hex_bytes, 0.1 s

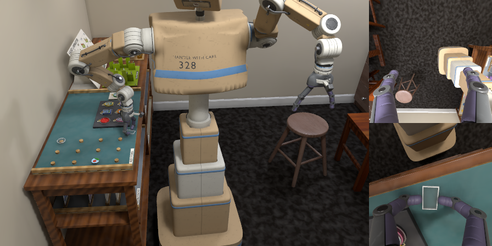R -304 1060 1414, 0 100 -1, -28 0 -96, 27, tips 0 -23 130, 0 21 130. L 481 685 1063, 0 100 0, -99 0 -11, 126, tips 0 75 146, 0 -74 147. Base. Camera 1070, -1 58 82, 100 1 0

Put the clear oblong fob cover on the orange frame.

800800800800800800D9A800800800800800800800800800800800800000800800800800800800800800800
